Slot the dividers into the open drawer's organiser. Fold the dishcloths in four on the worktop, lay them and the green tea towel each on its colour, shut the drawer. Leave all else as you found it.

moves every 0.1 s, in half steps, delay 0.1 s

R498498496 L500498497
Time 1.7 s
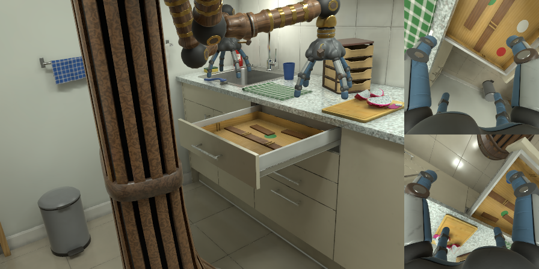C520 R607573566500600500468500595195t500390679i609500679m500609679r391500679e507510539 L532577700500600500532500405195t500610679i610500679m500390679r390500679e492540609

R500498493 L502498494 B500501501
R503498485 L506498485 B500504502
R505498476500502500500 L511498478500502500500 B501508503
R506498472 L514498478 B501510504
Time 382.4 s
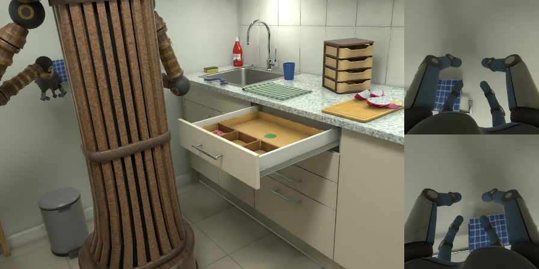C520 R342592780447564556421439494072t500454679i546500679m500545679r455500679e467591707 L283592742470564571462561430071t500545679i545500679m500454679r454500679e264572599

Re484510478
Re476516462
Re474514461
Re473512465
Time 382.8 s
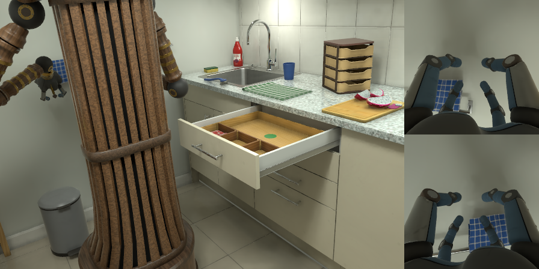C520 R342592780447564556421439494072t500454679i546500679m500545679r455500679e464594701 L283592742470564571462561430071t500545679i545500679m500454679r454500679e264572599

Re474512468
Re475510469
Re476510472
Re477508473
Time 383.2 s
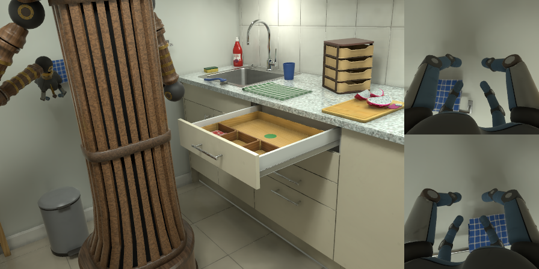C520 R342592780447564556421439494072t500454679i546500679m500545679r455500679e460595696 L283592742470564571462561430071t500545679i545500679m500454679r454500679e264572599

Re478508476
Re479506477
Re478506479
Re480504480
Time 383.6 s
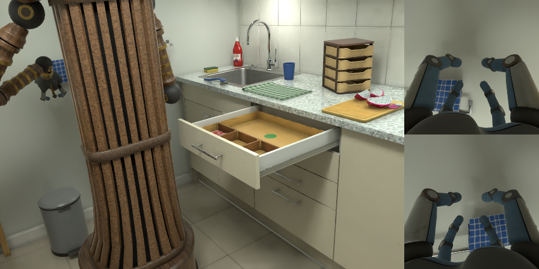C520 R342592780447563556421439494072t500454679i546500679m500545679r455500679e457597690 L283592742470564571462561430071t500545679i545500679m500454679r454500679e264572599

Re483504483
Re482504484
Re482504484
hold
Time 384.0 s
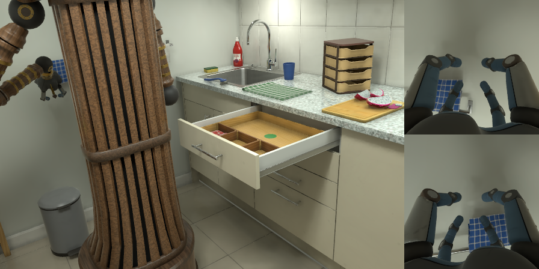C520 R342592780447564556421439494072t500454679i546500679m500545679r455500679e453597687 L283592742470564571462561430071t500545679i545500679m500454679r454500679e264572599

Re485502487
hold
Re483502485
hold
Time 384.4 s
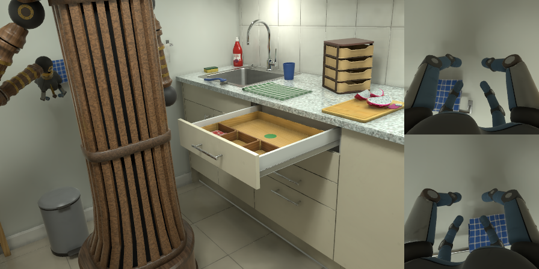C520 R342592780447564556421439494072t500454679i546500679m500545679r455500679e451598684 L283592742470564571462561430071t500545679i545500679m500454679r454500679e264572599

Re484502488
hold
Re485502489
hold
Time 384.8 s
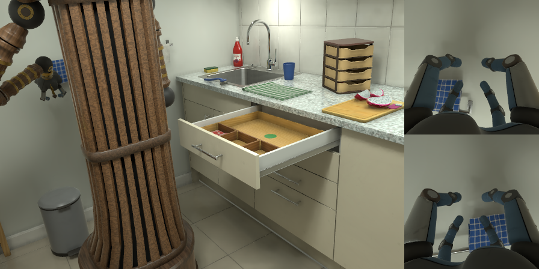C520 R341592780447564556421439494072t500454679i546500679m500545679r455500679e448598680 L283592742470564571462561430071t500545679i545500679m500454679r454500679e264572599

Re485502489
hold
Re487500491
hold
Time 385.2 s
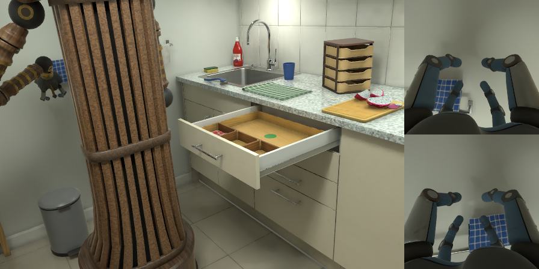C520 R342592780447564556421439494072t500454679i546500679m500545679r455500679e446599679 L283592742470564571462561430071t500545679i545500679m500454679r454500679e264572599

Re487500491
hold
Re489502492
R501500498502500501500 L503498500502500501500
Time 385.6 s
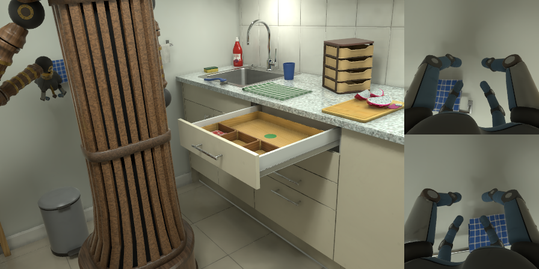C520 R342592780447564556421439494072t500454679i546500679m500545679r455500679e444598677 L283592742470564571462561430071t500545679i545500679m500454679r454500679e264572599

R502500501505500504500 L503500502505500504500
R499500502506500505500 L504500505506500505500
R498500506508500506500 L503502510508502506500
R495502506511500508500 L502502511511502508500
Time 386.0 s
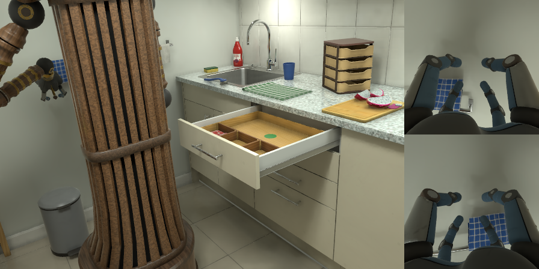C520 R341592780445560558422438492072t500454679i546500679m500545679r455500679e445598675 L283592743469560574460562432071t500545679i545500679m500454679r454500679e265573598

R494504508516500509500 L501504513516500509500
R494504508519498511500 L503504517519500511500
R493504510521498515500 L503504520521502513500
R492504511521500515500 L503506520522502514500
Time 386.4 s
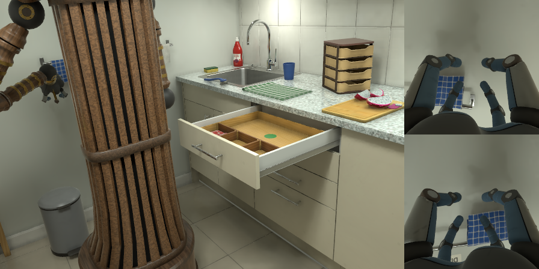C520 R339593783441549564427434483072t500454679i546500679m500545679r455500679e449598671 L283593747465548580455567440071t500545679i545500679m500454679r454500679e268574596

R490504510522500514500 L501506518522502514500
R490504510522498514500 L501506518521502515500
R492504511522498514500 L500506520521502515500
R491504513523500517500 L502504521522502514500
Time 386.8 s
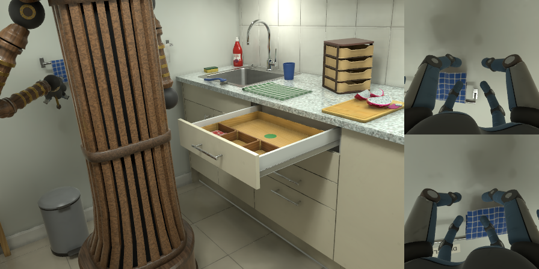C520 R336593786436529571435430470072t500454679i546500679m500545679r455500679e454596666 L282594752462529588446570454071t500545679i545500679m500454679r454500679e275579592

R491506513523500517500 L502504521522502514500
R492506511522498514500 L501506518522502514500e521514505
R492504511522498514500 L501506518522502514500e515510511
R491504513522500514500 L500506520521502515500e518512516
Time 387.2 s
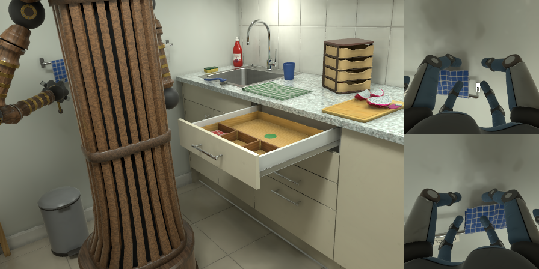C520 R333594789433512573442429459072t500454679i546500679m500545679r455500679e455596665 L282595756461512591439571465071t500545679i545500679m500454679r454500679e280582592

R489506512522500514500 L499506522521502515500e511510523
R489506512521500515500 L502506521522502514500e504510528
R489504512521498515500 L500504520522502514500
R489502515522498514500 L500504520522502514500
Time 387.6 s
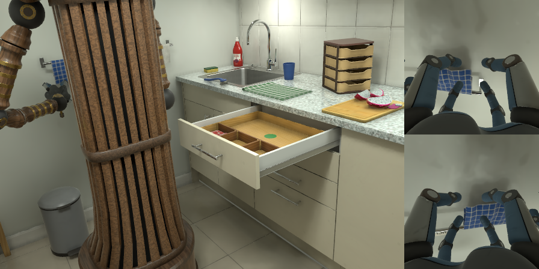C520 R331595792433493574450431448072t500454679i546500679m500545679r455500679e449597663 L282596762462493592431569477071t500545679i545500679m500454679r454500679e282584597

R491504513522498514500 L502506521522502514500
R491504513522500514500 L502506521521500515500
R488504513522500514500 L499504522521500515500
R489504515519500514500 L499504522522502514500
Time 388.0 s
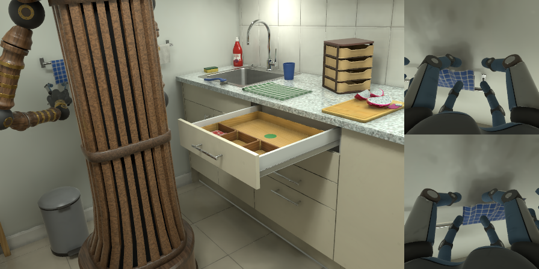C520 R328595795434474570457437436072t500454679i546500679m500545679r455500679e442598666 L282597766465474590424564489071t500545679i545500679m500454679r454500679e284586604

R489504515519498514500 L502506521522502514500
R489504515522498514500 L502506521521502515500
R488504513522498514500 L499504522521502515500e509504562
R489504515522500514500 L499504522521502513500e513502567
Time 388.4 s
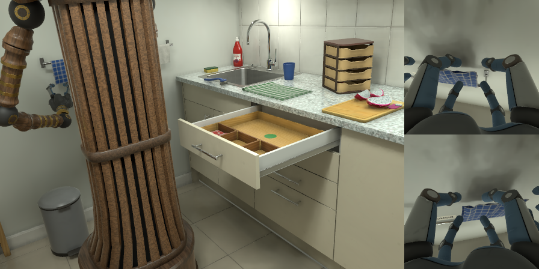C520 R325596798437456564464444426072t500454679i546500679m500545679r455500679e435599675 L282598771470456585417556500071t500545679i545500679m500454679r454500679e283586617

R489504515521500513500 L502506521521500513500e511500573
R489504512521498513500 L500506520521500513500e509496576
R489502512518498513500 L499504519519500511500e510492572
R492500511515500511500 L500502517515500511500e510492567
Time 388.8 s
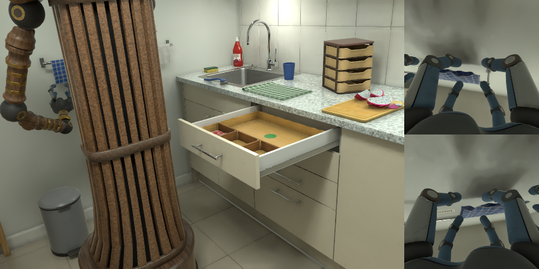C520 R323596801442440555470453417072t500454679i546500679m500545679r455500679e429599689 L281599776476440576412547510071t500545679i545500679m500454679r454500679e285586632

R494500508514500508500 L502502514511502508500e512492558
R495500504511498505500 L501500508510500507500
R496500502506498505500 L501500506506500505500
R499500502505500504500 L500498503505500504500
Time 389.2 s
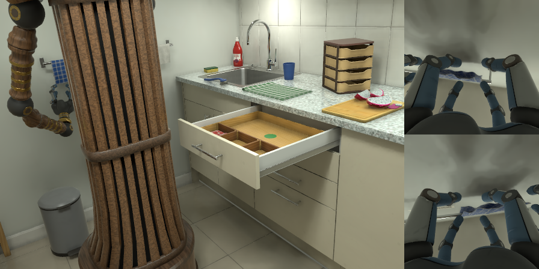C520 R321597803445432549473459413072t500454679i546500679m500545679r455500679e424597699 L282599779481432571410540514071t500545679i545500679m500454679r454500679e288585645

L500496500
R500498500
hold
hold
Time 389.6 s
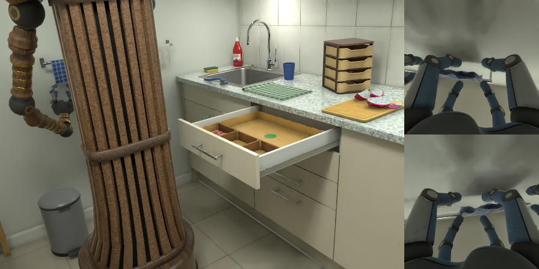C520 R321597803446431548473460412072t500454679i546500679m500545679r455500679e422596702 L282599779481431570409539515071t500545679i545500679m500454679r454500679e288584648

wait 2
R501494498t500502500i497500500m500497500r503500500 L501494498t500496500i497500500m500503500r503500500
R501488498t500505500i495500500m500495500r505500500 L501488498t500494500i495500500m500506500r505500500
R501480498i495500500r505500500 L500480497i495500500
R502474497t500501500i499500500m500499500r502500500 L502474497t500497499i496500499m500504499r504500499
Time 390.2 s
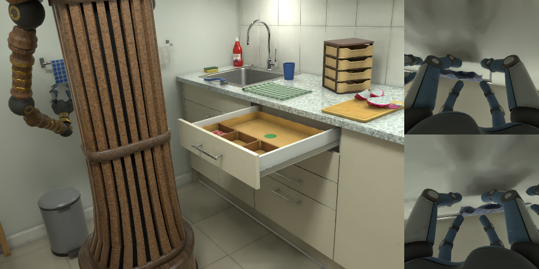C520 R321595803446431548473460412065t500458679i542500679m500542679r458500679e423596701 L281598779481431570409539514063t500541679i542500679m500458679r458500679e287584646

R502472497t500506498i491500497m500491497r509500497 L502472497t500499500i498500500m500501500r502500500
R501470498t500502500i499500500m500499500r501500500 L502472497
R501470498t500503499i495500498m500495498r506500498 L500472497501502498500t500501500
R501472498t500498501i503500501m500503501r497500501 L500472497
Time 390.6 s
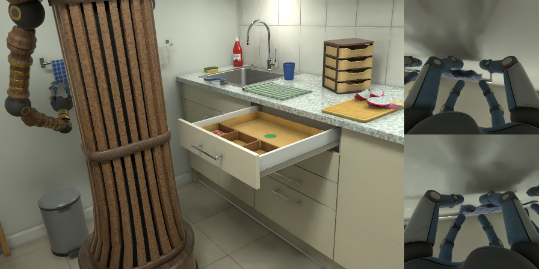C520 R321590803446431548473460412056t500462678i537500677m500537677r463500678e424597699 L281592779481431570409539514060t500539679i540500679m500460679r460500679e285584643

R501474498t500499501 L501472498
R501474498 L501472498
R501478498i501500501m500501501 L502478497
R501484498 L501486496
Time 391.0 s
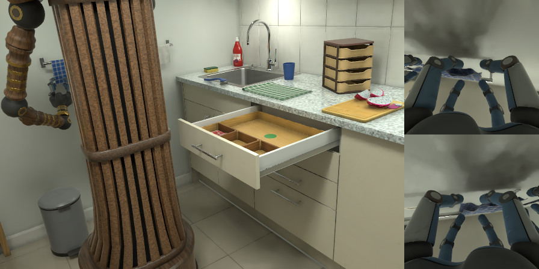C520 R321584803446431548473460412059t500460679i539500678m500539678r461500678e425597697 L281587779481431570410540515060t500540679i540500679m500460679r460500679e283583640

L501492498
hold
hold
R503498500
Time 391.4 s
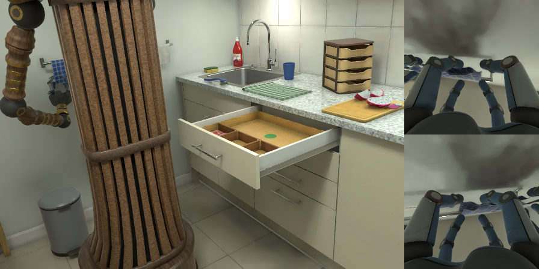C520 R320582803446431548473460412060t500460679i540500679m500540679r461500679e426597696 L281585779481431570410540515061t500540679i540500679m500460679r460500679e282583639

Rt500503500i497500500m500497500r502500500 Lt500497500i497500500m500503500r503500500
Rt500505500i495500500m500495500r504500500 Lt500495500i495500500m500506500r505500500
Rt500505500i495500500m500495500r504500500 Lt500495500i495500500r505500500
Rt500505500i495500500m500495500r504500500 Lt500495500i495500500m500506500r505500500
Rt500505500i495500500m500495500r504500500 Lt500495500i495500500m500506500r505500500
